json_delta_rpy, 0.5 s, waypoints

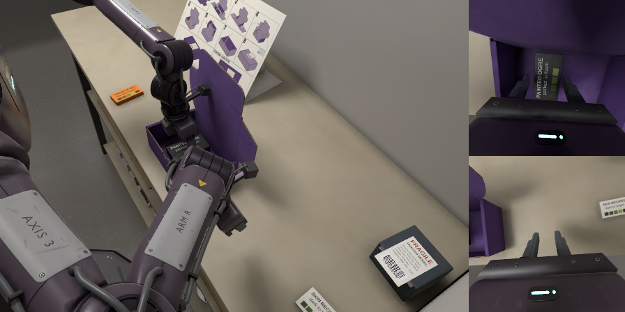R 439 -265 963, 43 2 -90, 5 -100 0, 32. L 466 47 886, 19 1 -98, 6 -100 0, 67. Base. Camera 198 -618 1665, 35 55 -76, 87 -48 6

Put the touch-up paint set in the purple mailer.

{"right": {"position": {"x": -0.3, "y": -0.3, "z": 0.3}}, "left": {"position": {"x": -38.1, "y": 38.0, "z": 82.5}, "rotation": {"roll": -0.7, "pitch": 1.8, "yaw": 1.1}, "grip": 0.64}, "base": {"forward": -0.1, "left": 0.0, "turn_left": 0.0}}
